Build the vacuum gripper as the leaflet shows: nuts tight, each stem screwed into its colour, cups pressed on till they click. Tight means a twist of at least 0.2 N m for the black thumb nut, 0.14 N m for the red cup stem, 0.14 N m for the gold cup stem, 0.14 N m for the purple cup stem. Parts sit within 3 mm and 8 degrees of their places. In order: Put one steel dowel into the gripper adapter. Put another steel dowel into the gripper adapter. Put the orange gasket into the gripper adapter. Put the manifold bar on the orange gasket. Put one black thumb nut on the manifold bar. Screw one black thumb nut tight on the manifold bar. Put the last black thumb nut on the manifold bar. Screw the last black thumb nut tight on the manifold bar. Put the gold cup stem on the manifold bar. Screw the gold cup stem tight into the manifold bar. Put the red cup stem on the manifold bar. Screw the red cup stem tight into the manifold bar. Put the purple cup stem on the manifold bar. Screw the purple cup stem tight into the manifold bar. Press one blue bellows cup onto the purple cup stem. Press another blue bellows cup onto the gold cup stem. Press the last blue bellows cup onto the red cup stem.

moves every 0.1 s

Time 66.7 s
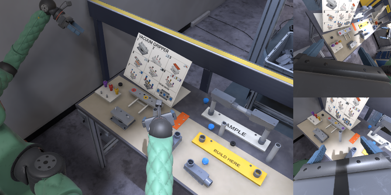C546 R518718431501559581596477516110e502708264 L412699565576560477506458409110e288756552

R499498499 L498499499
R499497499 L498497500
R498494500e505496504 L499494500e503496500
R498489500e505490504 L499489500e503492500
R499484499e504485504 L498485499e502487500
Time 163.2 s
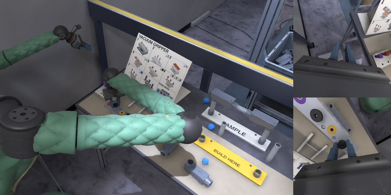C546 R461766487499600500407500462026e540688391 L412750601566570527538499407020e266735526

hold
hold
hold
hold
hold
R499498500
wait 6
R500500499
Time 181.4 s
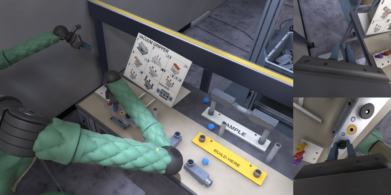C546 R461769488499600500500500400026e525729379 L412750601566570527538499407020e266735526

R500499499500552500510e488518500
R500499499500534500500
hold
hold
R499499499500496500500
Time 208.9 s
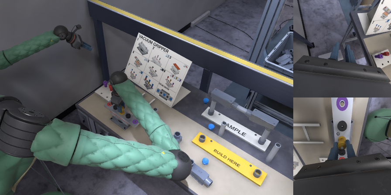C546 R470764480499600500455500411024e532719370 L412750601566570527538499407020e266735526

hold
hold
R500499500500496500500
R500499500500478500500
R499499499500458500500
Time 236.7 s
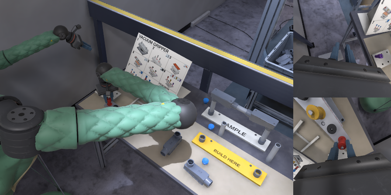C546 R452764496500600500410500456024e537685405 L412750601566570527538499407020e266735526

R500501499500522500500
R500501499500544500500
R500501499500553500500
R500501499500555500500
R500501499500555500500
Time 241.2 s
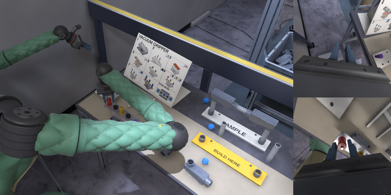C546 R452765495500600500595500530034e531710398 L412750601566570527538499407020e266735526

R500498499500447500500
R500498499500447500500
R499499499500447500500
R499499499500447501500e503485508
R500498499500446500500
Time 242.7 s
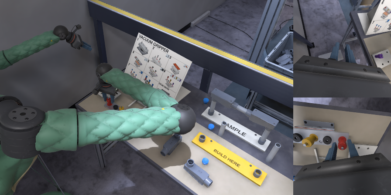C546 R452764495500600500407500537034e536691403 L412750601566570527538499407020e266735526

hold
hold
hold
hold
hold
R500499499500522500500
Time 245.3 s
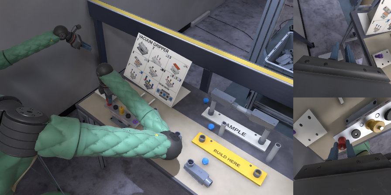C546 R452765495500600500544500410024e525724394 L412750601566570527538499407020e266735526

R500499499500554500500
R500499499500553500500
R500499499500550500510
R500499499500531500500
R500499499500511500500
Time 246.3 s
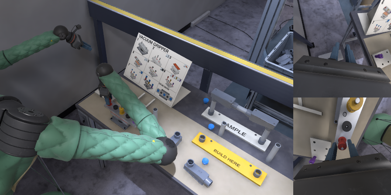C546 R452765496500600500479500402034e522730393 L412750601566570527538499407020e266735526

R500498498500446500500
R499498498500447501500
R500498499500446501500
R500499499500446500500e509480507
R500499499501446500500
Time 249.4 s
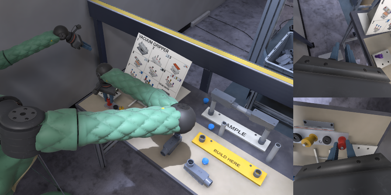C546 R452765496500600500408500540024e536690403 L412750601566570527538499407020e266735526

R500499498500544500500
R500499498500553500500
R500499498500553500500
R500499499500554500500
R500499499500553500500
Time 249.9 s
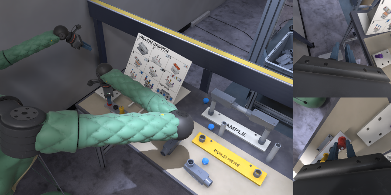C546 R452765496500600500481500598024e535698401 L412750601566570527538499407020e266735526

R500499499500553500500
R500499499500554500500e495513500
R500499499500554500500
R500499499500553500500
R500499499500553500500
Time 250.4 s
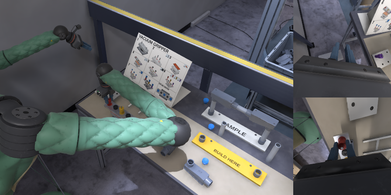C546 R452765495500600500572500569024e533705399 L412750601566570527538499407020e266735526

R500499499500553500500
R500499499500554500500
R500499499500554500500
R500499499500553500500e494514500
R500499499500554500500
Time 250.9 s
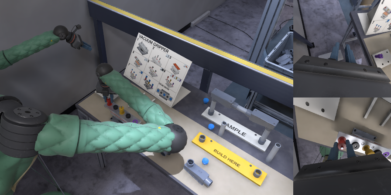C546 R452765495500600500597500477024e530713397 L412750601566570527538499407020e266735526

R500499499500554500500
R500499499500553500500
R500499499500554500500
R500499499500554500500
R500499499500554500500
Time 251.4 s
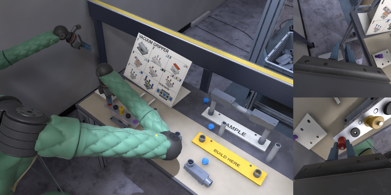C546 R452765495500600500534500406024e525723394 L412750601566570527538499407020e266735526

R500499499500553500500
R500499499500553500500
R501499499500550500510e489518499
R501499499500531500500
R501499499500512500500
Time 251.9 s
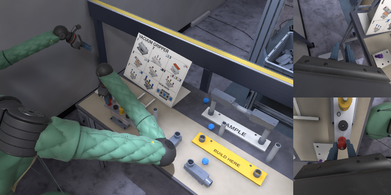C546 R452765496500600500459500409034e520733392 L412750601566570527538499407020e266735526

hold
R500499498500496500500
R499499499500477500500
R499498499500458500500
R500498499500449500500
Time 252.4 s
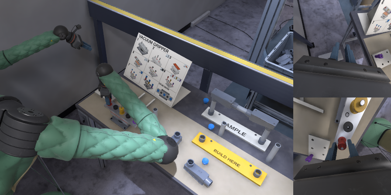C546 R452765495500600500498500400034e522729393 L412750601566570527538499407020e266735526

R500498499500446500500
R500499499500445501500
R500499498500446501500
R500499498500447500500
R499498499500447500500
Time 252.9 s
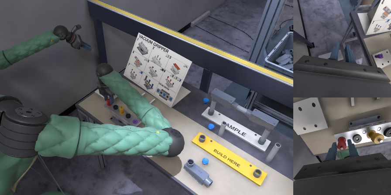C546 R452765495500600499583499444034e528719395 L412750601566570527538499407020e266735526

R500498499500447501500
R500498500500446501500e507481507
R500499499500446500500
R500498499501446500500
R500499498500447500500
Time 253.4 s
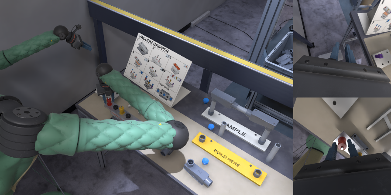C546 R452765495500600500592500538034e531710398 L412750601566570527538499407020e266735526

R500498499500446500500
R500498499500446501500
R500498499500446501500
R500499499500446500500
R500499499500446500500e503484509
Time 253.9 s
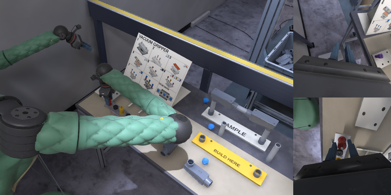C546 R452765495500600500517500599034e534702400 L412750601566570527538499407020e266735526

R499499499500447500500
R500498499500448500500
R500498499500446500500
R500498499500446500500
R499499499500446500500
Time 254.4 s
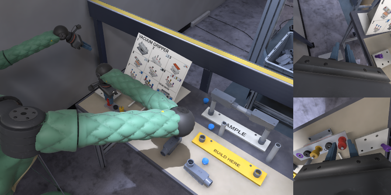C546 R452765495500600500427500569034e535694402 L412750601566570527538499407020e266735526

R500499499500451500500
R500499499500469500500
R500498499500489500500
hold
R500499499500500500466
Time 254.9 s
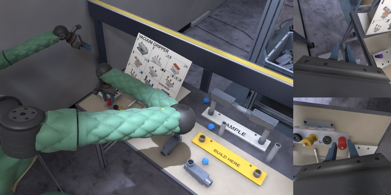C546 R452765495500600500407500537034e536691403 L412750601566570527538499407020e266735526

hold
hold
hold
hold
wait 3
R500498499500523500500
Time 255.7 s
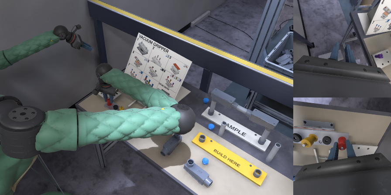C546 R452765496500600500407500537024e536691403 L412750601566570527538499407020e266735526

R500498499500545500500e497510501
R500498499500554500500
R500498499500553500500
R500498499500553500500
R500498499500555500500
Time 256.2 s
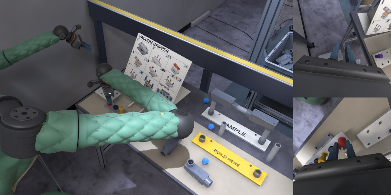C546 R452765495500600500473500596024e535698401 L412750601566570527538499407020e266735526

R500498499500554500500
R500498499500554500500e496513499
R500498499500554500500
R500498499500555500500
R500498499500554500500
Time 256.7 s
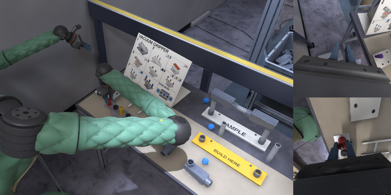C546 R452765495500600500567500574024e533705399 L412750601566570527538499407020e266735526

R500498499500553500500
R500498499500553500500
R500498499500554500500
R500498499500553500500e493515499
R500498499500554500500
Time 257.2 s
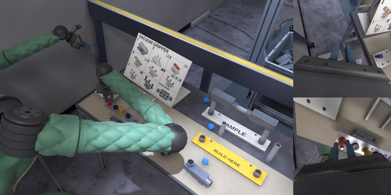C546 R452765495500600500599500484024e530714396 L412750601566570527538499407020e266735526

R500498499500554500500
R500498499500553500500
R500498499500546500500
R500498499500536500500
R500498499500531500500
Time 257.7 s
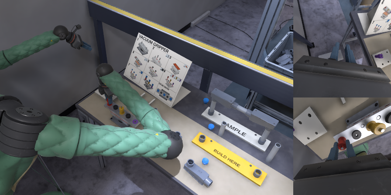C546 R452765495500600500552500415024e526722394 L412750601566570527538499407020e266735526

R500498499500529500500e495508502
R500498499500519500500
hold
hold
R500499499500501500511
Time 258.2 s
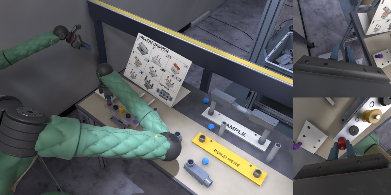C546 R452765495500600500527500404024e525724394 L412750601566570527538499407020e266735526

hold
hold
hold
hold
hold
R500489498
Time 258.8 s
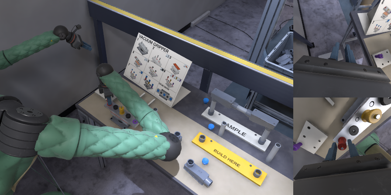C546 R452765496500600500526500404035e525724394 L412750601566570527538499407020e266735526

R500480500500498500500
R498476506500490500500
R496479513500480500512
R494485523500469500500
R492492532500462500500
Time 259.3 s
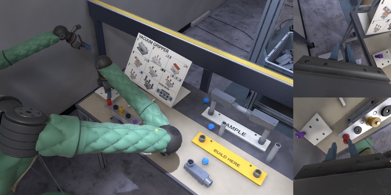C546 R450756501500600500552500414045e525719402 L412750601566570527538499407020e266735526

R490498536500459500500
R490501537501458500500
R491504536501458500500
R491505535501458500500
R491507535501459500500
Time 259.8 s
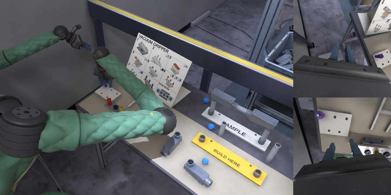C546 R446757519500600499594500467047e520713420 L412750601566570527538499407020e266735526

R491509535501458500500
R492511534500458500500
R492512533501459500500
R493514529501467500500
R494515526501474500500
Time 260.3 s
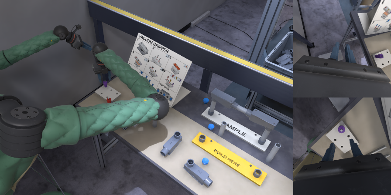C546 R441764539500600499590500545047e513709436 L412750601566570527538499407020e266735526

R495515519501485501500
R497513510
R499507503
R500501500
hold
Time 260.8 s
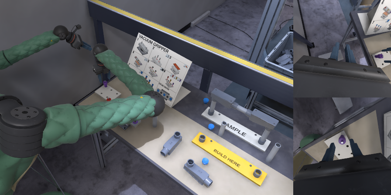C546 R439770545500600500583500556047e510710440 L412750601566570527538499407020e266735526

hold
hold
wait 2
R500507499500500500488
R500515499
R500517499
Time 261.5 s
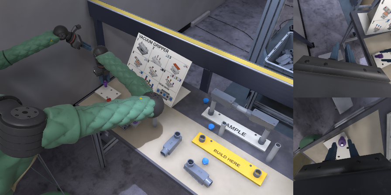C546 R439775545500600500583500556035e509712440 L412750601566570527538499407020e266735526

R500513499
R500507499
R501503498
hold
hold
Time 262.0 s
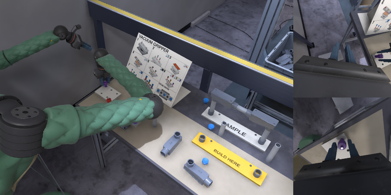C546 R439778545500600500583500556035e508713439 L412750601566570527538499407020e266735526

R500498499500500500466
hold
hold
hold
hold
hold
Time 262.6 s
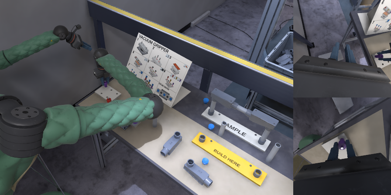C546 R439778545500600500583500556024e508713439 L412750601566570527538499407020e266735526

R502489497500497500500
R504479492500491500500
R512472480500479499500
R519470466500468500500
R525469458500461500500
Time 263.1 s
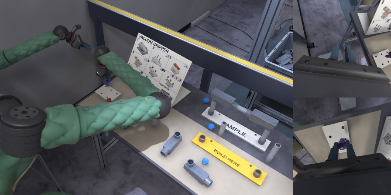C546 R445767536500600500558499582024e516706433 L412750601566570527538499407020e266735526

R527470456500458501500
R527472455499458501500
R528472454499457500500
R526474454499458500500
R527475454499458500500
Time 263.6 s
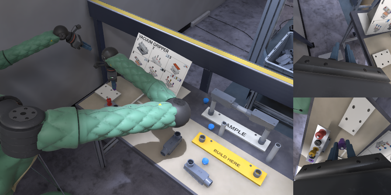C546 R459753512500600500484500599024e532692412 L412750601566570527538499407020e266735526

R529477452499458500500
R529478451500457500500
R529483451499458500500
R530486451499458500500
R529492451499458500500
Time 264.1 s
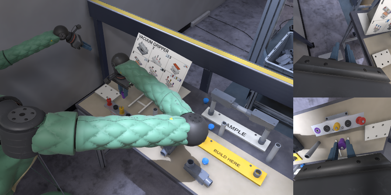C546 R475744487500600500418500558024e543681383 L412750601566570527538499407020e266735526

R529498450499458500500
R528510453499458500500e505488448
R525521457500459500500
R518530467500465500500
R511533479500474500500
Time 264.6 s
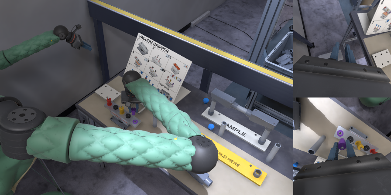C546 R488752466500600500400500496024e545676356 L412750600566570527538499407020e266735526

R505529490500486500500
R502520497
R500509499500499499500
R499501499
R498498499500500500500
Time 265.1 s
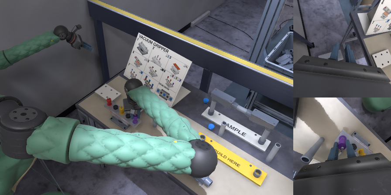C546 R490762464500600500401500483024e544679353 L412750601566570527538499407020e266735526

hold
hold
hold
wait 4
R497498500
hold
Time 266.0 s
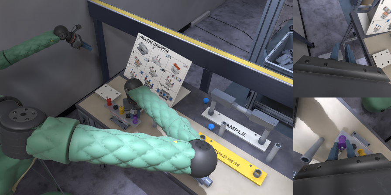C546 R489761464500600500401500483024e544679354 L412750601566570527538499407020e266735526

hold
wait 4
R499499500
R499500500
R499501499
R499502499
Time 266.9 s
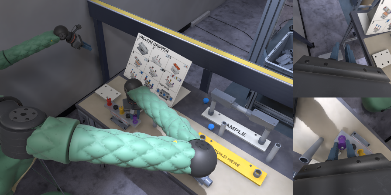C546 R489762464500600500401500483024e544679354 L412750601566570527538499407020e266735526

R499503499
R499502500
R499501500
R499502500
R499502500
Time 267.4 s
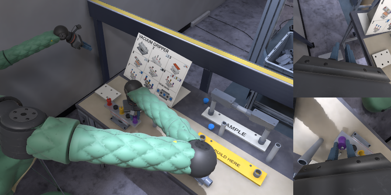C546 R489764464500600500401500483024e544680354 L412750601566570527538499407020e266735526

hold
hold
R499501500500522500500
R499501500500544500500
R499501500500555500500e499506505
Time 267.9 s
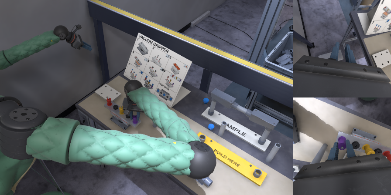C546 R489764464500600500403500524024e544681354 L412750601566570527538499407020e267735526

R499501500500554500500
R499501500500555500500
R499501500500555500500
R499501500500555500500e499507504
R499501500500554500500
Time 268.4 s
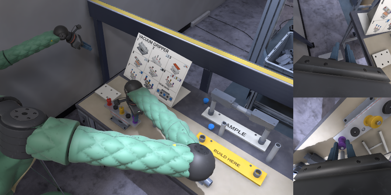C546 R489764464500600500467500594024e544683353 L412750601566570527538499407020e266735526

R499501500500555500500
R499500500500555500500
R499500500500554500500e499506505
R499500500500555500500
R499500500500555500500
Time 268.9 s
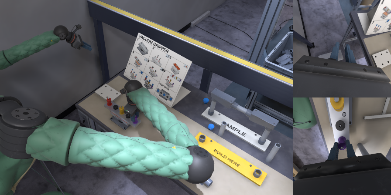C546 R489764464500600500562500579024e543686352 L412750601566570527538499407020e266735526

R499500500500555500500
R499500500500556500500e499507504
R499500500500555500500
R499500500500555500500
R499500500500555500500
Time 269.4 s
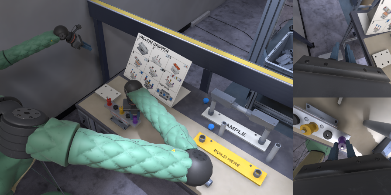C546 R489764464500600500599500490024e542689351 L412750601566570527538499407020e266735526

R499500500500554500500e499507504
R499500500500554500500
R499500500500555500500
R499500500500556500500
R498500500500554500500e498508504
